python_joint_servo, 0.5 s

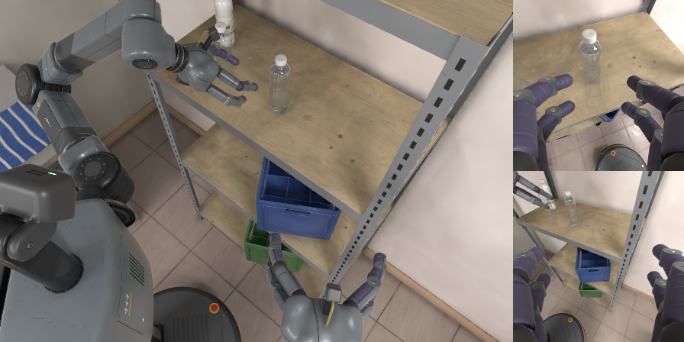R joints 54 39 -10 116 -83 88 -99, 495 -48 1503, 30 84 -46, 94 -34 -1, 151, tips 22 -87 176, 22 87 176, -22 87 176, -22 -87 176. L joints 93 123 -45 134 -83 86 -57, 400 447 1445, 67 25 -70, 35 -94 0, 77, tips 22 50 176, 22 -46 176, -22 -46 176, -22 46 176. Torso joints 784. Camera 364 -232 2132, 6 51 -86, 99 -14 -2
right.servo_j([0.943, 0.687, -0.183, 2.030, -1.443, 1.528, -1.734])
right.gripper.move(0.151)
right.move_thumb(0.022, -0.087, 0.176)
right.move_index(0.022, 0.087, 0.176)
right.move_middle(-0.022, 0.087, 0.176)
right.move_ring(-0.022, -0.087, 0.176)
left.servo_j([1.627, 2.141, -0.794, 2.332, -1.450, 1.507, -0.986])
left.gripper.move(0.077)
left.move_thumb(0.022, 0.050, 0.176)
left.move_index(0.022, -0.046, 0.176)
left.move_middle(-0.022, -0.046, 0.176)
left.move_ring(-0.022, 0.046, 0.176)
torso.move(0.784)

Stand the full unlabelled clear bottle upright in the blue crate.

right.servo_j([0.943, 0.687, -0.182, 2.031, -1.442, 1.528, -1.734])
left.servo_j([1.453, 1.992, -0.698, 2.298, -1.638, 1.595, -0.712])
left.gripper.move(0.078)
left.move_thumb(0.022, 0.049, 0.176)
left.move_index(0.022, -0.048, 0.176)
left.move_middle(-0.022, -0.048, 0.176)
left.move_ring(-0.022, 0.048, 0.176)
